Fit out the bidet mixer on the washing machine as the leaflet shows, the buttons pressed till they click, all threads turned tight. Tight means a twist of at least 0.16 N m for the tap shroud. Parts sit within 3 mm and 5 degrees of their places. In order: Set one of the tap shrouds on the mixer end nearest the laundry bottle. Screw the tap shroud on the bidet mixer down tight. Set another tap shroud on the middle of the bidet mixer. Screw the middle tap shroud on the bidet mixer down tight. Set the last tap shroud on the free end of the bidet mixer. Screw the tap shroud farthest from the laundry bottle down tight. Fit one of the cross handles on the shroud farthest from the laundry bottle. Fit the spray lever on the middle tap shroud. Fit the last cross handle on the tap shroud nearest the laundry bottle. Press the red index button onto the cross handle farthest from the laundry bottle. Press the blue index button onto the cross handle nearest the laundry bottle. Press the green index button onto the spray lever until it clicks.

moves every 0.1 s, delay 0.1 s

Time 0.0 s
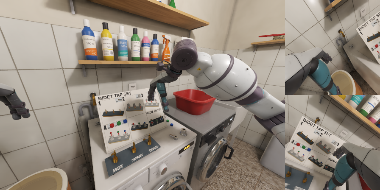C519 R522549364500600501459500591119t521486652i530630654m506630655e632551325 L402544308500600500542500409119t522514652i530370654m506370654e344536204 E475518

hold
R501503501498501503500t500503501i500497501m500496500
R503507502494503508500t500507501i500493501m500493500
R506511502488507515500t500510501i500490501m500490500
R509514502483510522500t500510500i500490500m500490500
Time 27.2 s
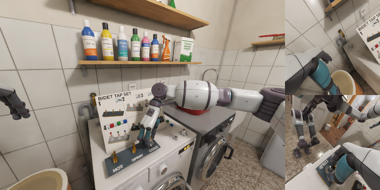C519 R511594349498600501446500416033t522531653i530584655m506585654e624538330 L402544308500600500542500409119t522514652i530370654m506370654e344535204 E475518

R500500501500445498500e450490525
R499500501500445498500e453491521
R499499501500445498500e457482516
R499499501501450498500e462466509
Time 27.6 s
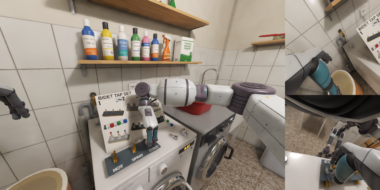C519 R511593349498600500523501403033t522531653i530584655m506585654e605534340 L402544308500600500542500409119t522514652i530370654m506370654e344536204 E475518

R499499500501458499500e471460503
R500499500500470498500e481469500
R500498501500485498500
hold
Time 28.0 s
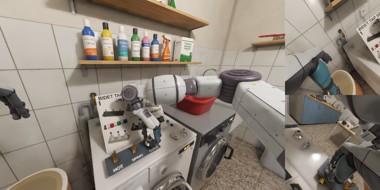C519 R511594350499600500574501433033t522531653i530584655m506585654e594522342 L402544308500600500542500409119t522514652i530370654m506370654e344536204 E475518

hold
hold
R500500499t500503500i500497500m500498500
Rt500505500i500495500m500496500
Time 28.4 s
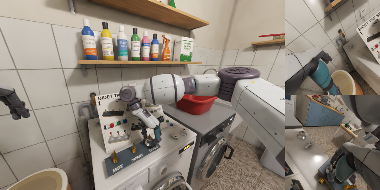C519 R511593350500600500577500436033t522531653i530584655m506585654e592521342 L402544308500600500542500409119t522514652i530370654m506370654e344536204 E475518

Ri500495500
R500500500500502500500t500499500i500495500m500496500
R500500500500505500500i500499500m500496501
R500500500500510500500m500496501
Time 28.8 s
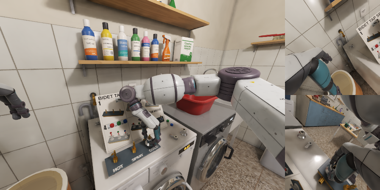C519 R511593350500600500576500435027t522534653i530580655m506581654e593521342 L402544308500600500542500409119t522514652i530370654m506370654e344536204 E475518

R500500500500520500500m500495500e510500497
R500500500500531501500t500505499i500495499m500498499
R500500500500542501500t501514497i500489497m500496498e525504492
R500501499500549500500t502522494i500484495m501494496
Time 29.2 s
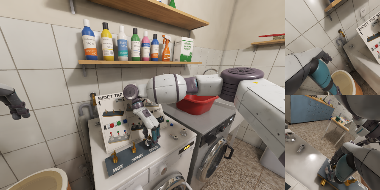C519 R511593350500600501555501416026t521533653i530580655m505578655e596522341 L402544308500600500542500409119t522514652i530370654m506370654e344536204 E475518

R500500499500553500500t503523494i499484495m501493497e541506484
R500500499499554501500t503523493i499484495e547505479
R500500499499554502500
R500500499500554501500
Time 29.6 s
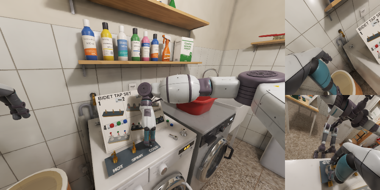C519 R511594349501600501482501402022t521535653i531578655m506577654e611523335 L402544308500600500542500409119t522514652i530370654m506370654e344536204 E475518

R499500499500554501500
R499501499500553501500
R499501499500549502500
R499501499501544502500
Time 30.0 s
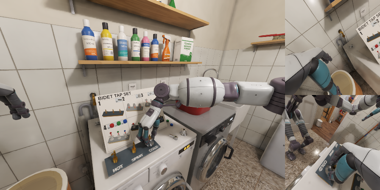C519 R511594349502600500418501443022t520535653i531577655m506577654e631528324 L402544308500600500542500409119t522514652i530370654m506370654e344536204 E475518

R499501499501541501500e527503476
R499501499500537501500t505524493
R498501499500534501500e517511486
R498501500501534501500e512519491
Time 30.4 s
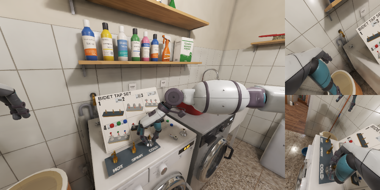C519 R511594349500600500400500501022t520535653i531577654m506577654e642530314 L402544308500600500542500409119t522514652i530370654m506370654e344536204 E475518

R499501500501534500500e507520496
R499501500501534500500
R498501500501535500500e497509505
R498501500501537500500
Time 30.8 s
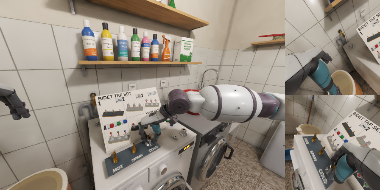C519 R510594349500600500413500549022t520535653i531577654m506577654e645537312 L402544308500600500542500409119t522514652i530370654m506370654e344536204 E475518

R499502500500539500500t507524493
R499502501500541499500
R499502501501544499500e463486530
R498502501501547499500
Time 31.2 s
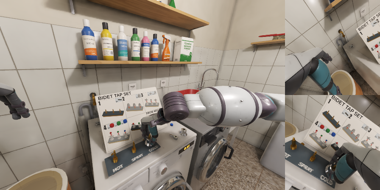C519 R510593350499600499453500588022t521535653i531577655m506576654e639537318 L402544308500600500542500409119t522514652i530370654m506370654e344536204 E475518

R499501501500550499500e444482537
R499501501500551498500
R499501501500544497500e446483529
R499501501500534498500e457477518
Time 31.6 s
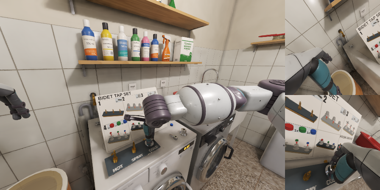C519 R510593350498600500523501597022t521534653i531577655m506576654e620530332 L402544308500600500542500409119t522514652i530370654m506370654e344536204 E475518

R499501501501519498500
hold
hold
hold
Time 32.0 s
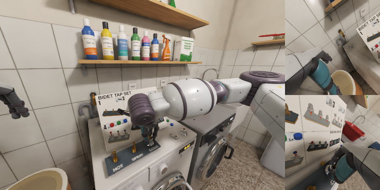C519 R510593350499600501552500585022t521535653i531577655m506577654e609524337 L402543308500600500542500409119t522514652i530370654m506370654e344535205 E475518

Rt505517496i499490497m500496499
R499501501499499500500t501505499i500497499m500499500
R499501501500495500500t500499500i500501500m500501500
R499501501500489500500
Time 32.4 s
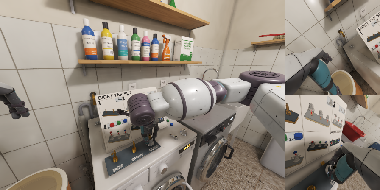C519 R510593350499600500552500585023t520534653i531578655m506577654e609524337 L402543308500600500542500409119t522514652i530370654m506370654e344535204 E475518

R499501500500479500500i500501500m500501500e521502490
R500501499500469500500t501500500m500501500
R501501499500459501500t500497500i500503500m500503500
R501501499499453501500t499496500i500504500m500504499e553517468
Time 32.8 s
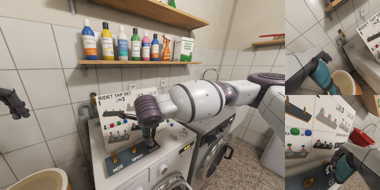C519 R510594350500600500525500597027t521532653i531579655m506579655e617526333 L402544308500600500542500409119t522514652i530370654m506370654e344536204 E475518

R501500499500452501500t499496500
R501499499500453502500t500499500i500503500m500503500
R501500499500456502500t501502500i499502500e539516468
R501499500499460503500
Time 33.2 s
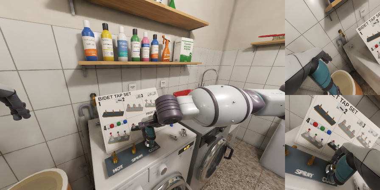C519 R510595349502600500457501590034t520529653i531583655m506583654e636534320 L402545308500600500542500409119t522514652i530370654m506370654e344536204 E475518

R500499500499462502500
R501499501499463502500
R501500500499465502500
R501500500499466502500e501500498
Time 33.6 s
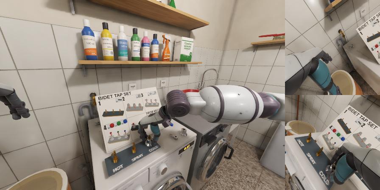C519 R510594349501600501415500553033t521531653i530584655m506584654e645537313 L402544308500600500542500409119t522514652i530370654m506370654e344536204 E475518

R500500500499465501500
R500499500499464501500
R500500500499464501500
R501500501499462500500
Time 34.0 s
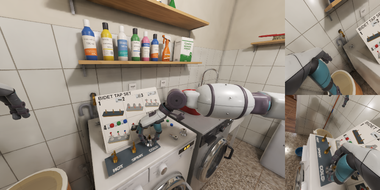C519 R511594349500600501400500504033t521531653i530584655m506584654e643537314 L402544308500600500542500409119t522514652i530370654m506370654e344536204 E475518

R501500501499459500500e474497523
R500500500499455500500
R500500500499451499500e460496532
R500501501499448499500
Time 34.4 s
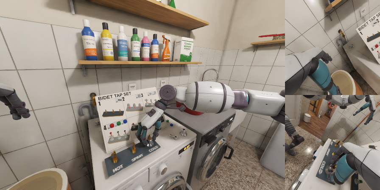C519 R511594349499600501415500447033t521531653i530584655m506584654e634537323 L402544308500600500542500409119t522514652i530370654m506370654e344536204 E475518

R500500501500446499500e451495532
R500500501500446499500
R500499501500446498500e450492526
R499500501500446498500
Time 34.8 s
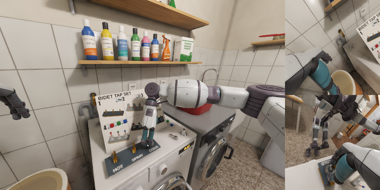C519 R511594349497600501477501403033t521531653i530584655m506584654e616536335 L402544308500600500542500409119t522514652i530370654m506370654e344536204 E475518

R499499501501446498500e455487518
R499500501501448498500e460470511
R499499500501455498500e465458505
R500499500501466498500e476465501
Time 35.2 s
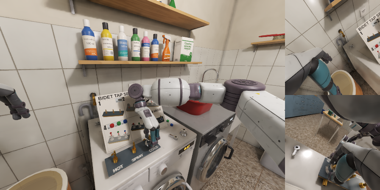C519 R511594350497600500553501415033t521531653i530584655m506584654e599530342 L402544308500600500542500409119t522514652i530370654m506370654e344536204 E475518

R501498500501481498500
hold
R501501500500499499500
hold
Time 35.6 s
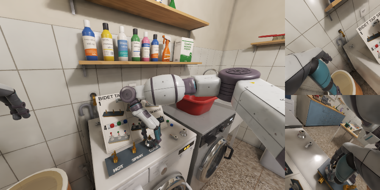C519 R511594350499600500577501436033t521531653i530584655m506584654e593521343 L402544308500600500542500409119t522514652i530370654m506370654e344536204 E475518

Rt500502500i500497500m500499500
Rt500505500i500494500m500496500
R500500500500501500500t500505500
Rt500501500i500494500m500496500
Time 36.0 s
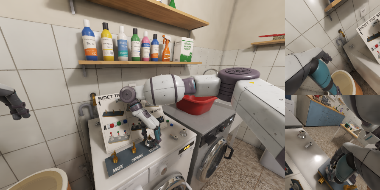C519 R511594350500600500577500436029t522533653i530581655m506583654e593521343 L402544308500600500542500409119t522514652i530370654m506370654e344536204 E475518

R500500500500502500500t500499500i500499500m500496501
R500500500500505500500m500496500
R500500500500511500500i500500499m500498500
R500500500500521500500t501511498i500491498m500498499e509500497
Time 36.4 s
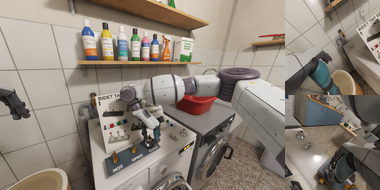C519 R511594350500600500574500433027t521532654i530580655m506579655e593521342 L402544308500600500542500409119t522514652i530370654m506370654e344536204 E475518

R500501500500532500500t502518496i500486497m500496498
R500500500500543500500t501515496i499488497e524503492
R500500499500550501500t502516496i499487496m501495498
R500500499500553501500t503518495i499486495m501494498e540505484
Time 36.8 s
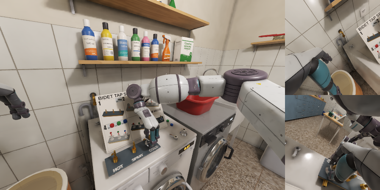C519 R511594350501600501538501408023t520535653i531578655m505578654e599522340 L402544308500600500542500409119t522514652i530370654m506370654e344536204 E475518

R499500499499554501500t504520494i499484495m501494497
R499500499500554501500t504523493i499484494m500493497e548507476
R499500499500553502500e551516473
R499500499500553502500
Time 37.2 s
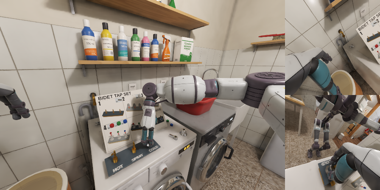C519 R511594349502600501461501408022t521535653i531577655m506577654e617525333 L402544308500600500542500409119t522514652i530370654m506370654e344536204 E475518

R499500500500553502500
R498500500501548501500e539506470
R499500500501543501500
R499500500501539501500
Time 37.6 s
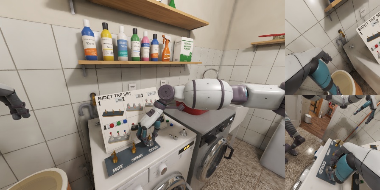C519 R511594349501600500408501461022t520535653i531577654m505577654e635530321 L402544308500600500542500409119t522514652i530370654m506370654e343536204 E475518

R499501500500536501500
R499501500500534501500e515511487
R498501500500534501500e510516492
R499501501501534500500t505524493i499485495e506515496
